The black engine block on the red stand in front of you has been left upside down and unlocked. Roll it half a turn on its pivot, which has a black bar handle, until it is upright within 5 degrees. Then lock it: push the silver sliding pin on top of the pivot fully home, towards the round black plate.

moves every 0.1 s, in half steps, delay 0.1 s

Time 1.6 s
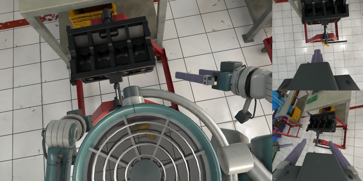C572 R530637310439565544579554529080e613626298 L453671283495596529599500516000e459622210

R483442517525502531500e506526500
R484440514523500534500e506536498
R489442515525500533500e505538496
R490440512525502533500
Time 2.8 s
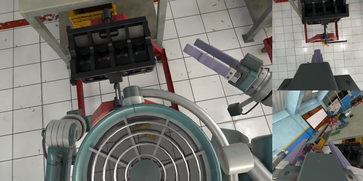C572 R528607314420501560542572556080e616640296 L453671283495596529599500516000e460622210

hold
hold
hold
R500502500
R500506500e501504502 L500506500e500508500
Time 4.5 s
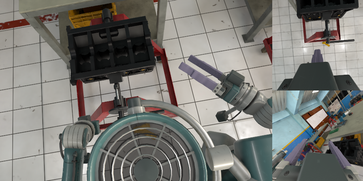C572 R528632314420500560542571556080e617665295 L453696283495596529599500516000e460646210

R500546500e500546500 L500546500e500546500
R500544500e498544501 L500544500e500546500
R500546500e500546500 L500546500e500546500
R500546500e500546500 L500548500e500546500
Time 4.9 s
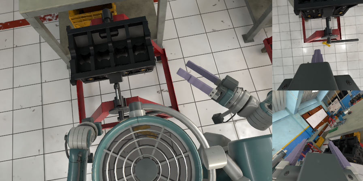C572 R528641314420500560542571556080e617674295 L453705283495596529599500516000e460655210

R500546500e500544500 L500544500e500546500
R500546500e500544500 L500544500e500546500
R500544500e500544500 L500544500e500546500
R500544500e500544500 L500544500e500544500
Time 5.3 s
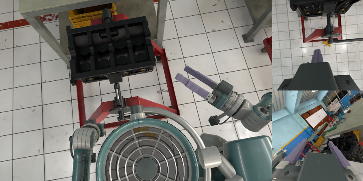C572 R528650314420500560542571556080e617683295 L453714283495596529599500516000e460664210

R500544500e498544501 L500544500e500544500
R500546500e500546500 L500548500e500546500
R500546500e500546500 L500546500e500546500
R500544500e500544500 L500544500e500546500
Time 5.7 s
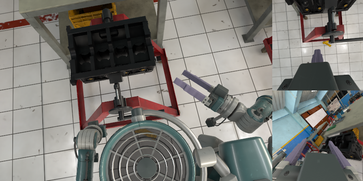C572 R528659314420500560542571556080e617692295 L453724283495596529599500516000e460673210

R500544500e500544500 L500544500e500544500
R500542500e498542501 L500542500e500544500
R500536500e496538501 L500536500e501546502
R500526500e497528503 L500526500e499538503
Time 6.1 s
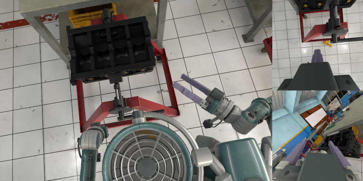C572 R528668314420500560542571556080e617701295 L453732283495596529599500516000e460682210

R500514500 L500514500e499522503
hold
hold
hold
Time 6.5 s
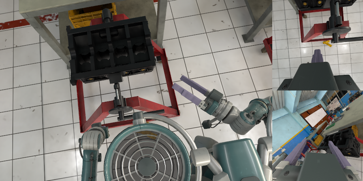C572 R528669314420500560542572556080e616702296 L453733283495596529599500516000e459685210

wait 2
R500506500 L500504500
R500512500e500512500 L500512500e500510500
R500520500e500522500 L500522500e500522500
R500530500e498530501 L500530500e500532500
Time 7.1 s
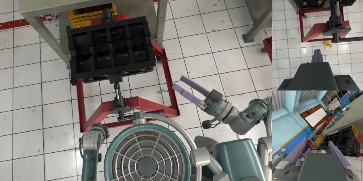C572 R528671314420500560542571556080e616705296 L453735283495596529599500516000e460687210

R500538500e500538500 L500536500e500538500
R500546500e500546500 L500546500e500544500
R500552500e502552499 L500552500e500548500
R500560500e503558497 L500560500e500550500
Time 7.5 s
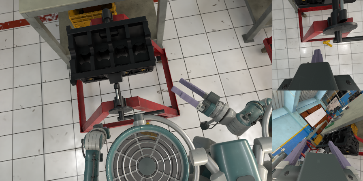C572 R528679314420500560542571556080e616713296 L453743283495596529599500516000e460695210

R500554500e501552497 L500554500e500546500
R500548500e502546499 L500548500e500544500
R500544500e500544500 L500544500e500542500
R500546500e500546500 L500546500e500544500
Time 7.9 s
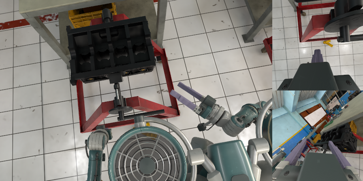C572 R528690314420500560542571556080e617723295 L453754283495596529599500516000e460704210

R500546500e500546500 L500546500e500546500
R500544500e498544501 L500544500e500548500
R500546500e498546501 L500546500e500548500
R500546500e498548501 L500548500e500550500
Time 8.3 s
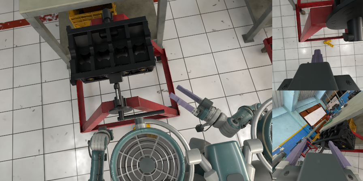C572 R528699314420500560542571556080e617733295 L453763283495596529599500516000e460713210

R500550500e500550500 L500550500e500550500
R500550500e500548500 L500548500e500550500
R500550500e500550500 L500550500e500550500
R500550500e500550500 L500550500e500550500
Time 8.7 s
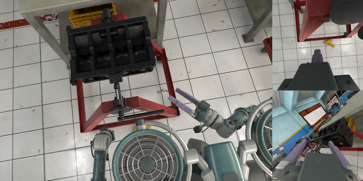C572 R528709314420500560542571556080e617743295 L453772283495596529599500516000e460724210

R500550500e500548500 L500550500e500550500
R500550500e500548500 L500550500e500550500
R500546500e500548500 L500548500e500548500
R500546500e500548500 L500546500e500546500
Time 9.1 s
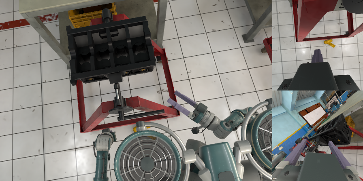C572 R528718314420500560542571556080e617752295 L453782283495596529599500516000e460733210

R500546500e500546500 L500544500e500546500
R500548500e500546500 L500546500e500548500
R500548500e500546500 L500548500e500548500
R500548500e500548500 L500548500e500546500
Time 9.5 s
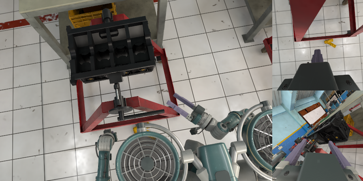C572 R528728314420500560542572556080e617762295 L453792283495596529599500516000e460743210

R500546500e500548500 L500548500e500548500
R500546500e500546500 L500546500e500546500
R500544500e498544501 L500544500e500544500
R500540500e498540501 L500540500e501546502
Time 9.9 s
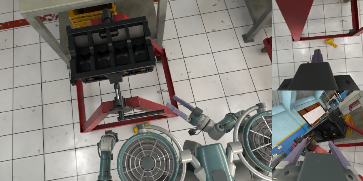C572 R528737314420500560542571556080e617771295 L453801283495596529599500516000e460752210

R500532500e497534503 L500532500e499546503
R500522500e499524503 L500522500e498532501
R500514500 L500516500e500518500
R500506500 L500506500
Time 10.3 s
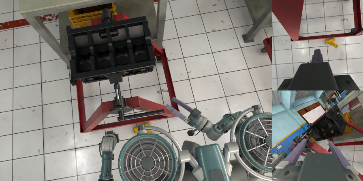C572 R528743314420500560542572556080e616776296 L453807283495596529599500516000e459759210

hold
hold
E495494
E475474
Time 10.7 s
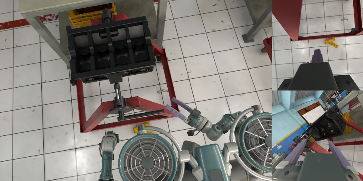C572 R528743314420500560542571556080e616776296 L453807283495596529599500516000e460759210

E446443
E421417
E412407
E424419
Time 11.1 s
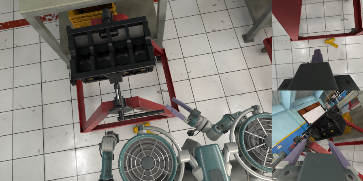C572 R528743314420500560542571556080e616776296 L453807283495596529599500516000e460759210

E451448
hold
hold
hold
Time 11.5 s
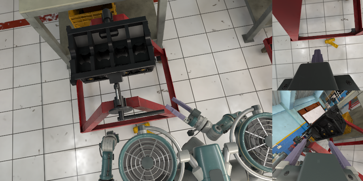C572 R528743314420500560542571556080e616776296 L453807283495596529599500516000e460759210

hold
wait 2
R490500496500498503475
R477500489500494508500
R459498480502486516500
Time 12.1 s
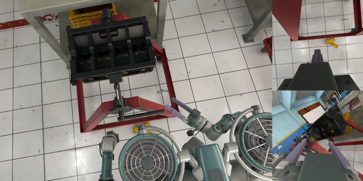C572 R526743313419498559540572557080e615778295 L453807283495596529599500516000e460759210

R441496472505478521500
R427496466506474525500
R421494466506472528500
R421494466505470530500e458540474
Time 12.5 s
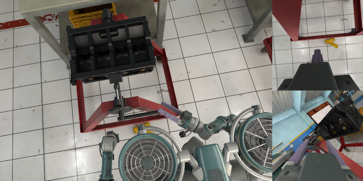C572 R512742307412483545518575564055e608786292 L453807283495596529599500516000e460759210

R426494471505470530500e458534474
R434494473505474527500e458528474
R444496480503478523460
R456498485503486514460
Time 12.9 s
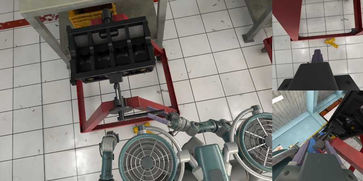C572 R499741302411465528492574567055e600792286 L453807283495596529599500516000e460759210

R469500492502494504460
R482500496
R493500499500500500460
R500500500500500500461
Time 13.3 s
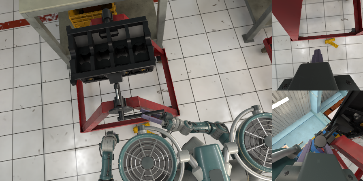C572 R494741301411463525489573567030e596792285 L453807283495596529599500516000e460759210

hold
hold
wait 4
R506500503
R511502505
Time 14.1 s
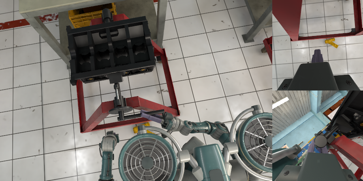C572 R494741301410463525489573567018e596792285 L453807283495596529599500516000e460759210

R523502508500502500500
R531502511
R543502513 L511504503500500500500
R554502513
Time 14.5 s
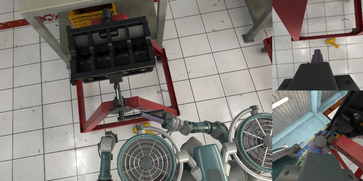C572 R495741301410464525489574567018e598792286 L451807282495596529599501516000e460759210

R565502516 L521506504
R573502517
R578502517
R580502518
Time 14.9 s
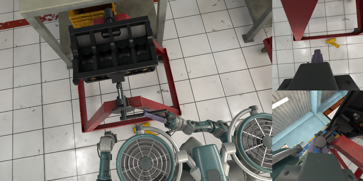C572 R500741302410464525489574567018e604792287 L450807282494596529599501516000e459759210

R581502519
R582502518
R582502518
R582502518
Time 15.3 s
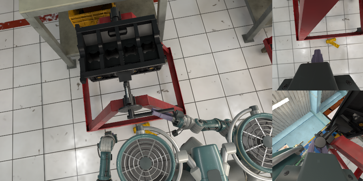C572 R510741303410464525489574567018e614792289 L451807282494596529599501516000e459759210

R582502518
R584502519
R585502518
R585500518
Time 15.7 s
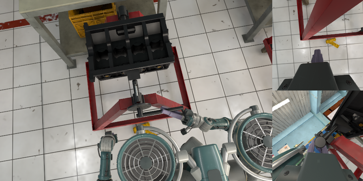C572 R521741305410464525489574567018e626791289 L451807282494596529599501516000e459759210

R587500519
R587500519
R587502519
R587502519
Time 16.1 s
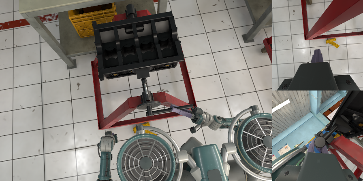C572 R532741307410464525489574567018e638789286 L451807282494596529599501516000e459759210

R584502519
R582502518
R580502518
R577502518
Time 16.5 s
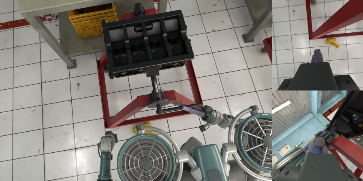C572 R544741309410464525489573567018e650786281 L451807282494596529599501516000e459759210

R574502518
R571502518
R567502517
R564502517
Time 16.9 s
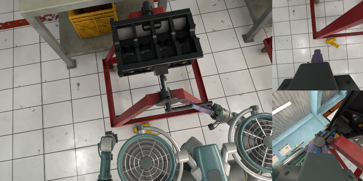C572 R555741310410463525489573567018e659781275 L451807282494596529599501516000e459759210

R560502516
R557502516
R551502516
R547502515
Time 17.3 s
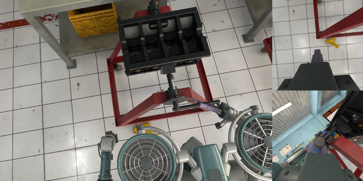C572 R563741312410463525489573567018e665777270 L451807282495596529599501516000e459759210

R541502515e514498480
R536500512
R530500512
R526500511
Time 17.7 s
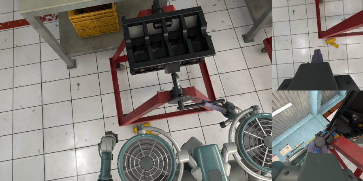C572 R567741312410464525489573567018e667776267 L452807282495596529599501516000e459759210

hold
hold
hold
R516500510500502500540 L513502518504502498500
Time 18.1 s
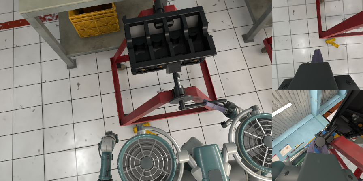C572 R568741313410464525489574567018e667776267 L452807282494596529599501516000e459759210

R516500510500502500540 L515500528507502498500
R516500510500502500540e500512494 L515500525507502498500
R516500510500502500540e497520494
R504502501501500501540e493524499
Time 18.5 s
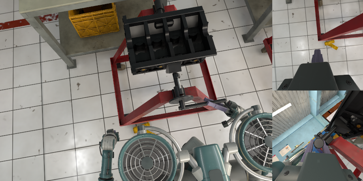C572 R571741314410464526490574567036e667778266 L454807286496594533599499515000e459759212

R497502497500500503540e492522500
R496500499499500501535e492520500
Re492520500
hold
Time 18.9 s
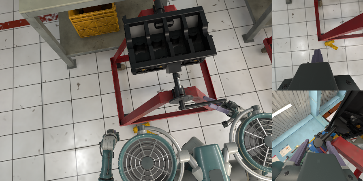C572 R570741314411463526489574567072e665782266 L453807286496594533599500515000e459759212

Re492520500 L503500503
R497500497 L506492531510504498500
R490500496 L511482569521508495500
R487500496 L522472599531510494500
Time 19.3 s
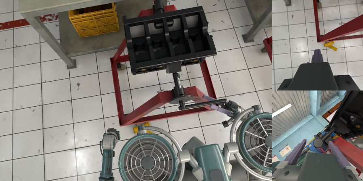C572 R570741313411463526489574567080e664784267 L455805292498592538599497512000e459759214

R489498497501498501500 L528464610537512494500
R491496497501500501500 L529454608539512493500
R492496500502504504500 L529446603541512492500
R489492506500514508500 L529440594539512493500
